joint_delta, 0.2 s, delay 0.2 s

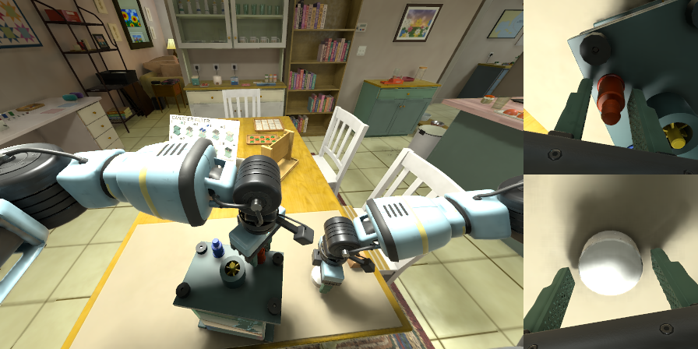R joints 111 44 -124 118 -108 60 3, 385 -214 39, 0 0 -100, -97 26 0, 75. L joints 116 11 -92 109 -87 87 -38, 372 -20 232, 0 0 -100, -71 71 0, 35. Torso joints 451. Base. Camera 173 -8 617, 78 -7 -62, -9 -100 0

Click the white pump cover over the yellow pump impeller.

R478495500484484491500500 L497499498499499499499500 T501 B500500500
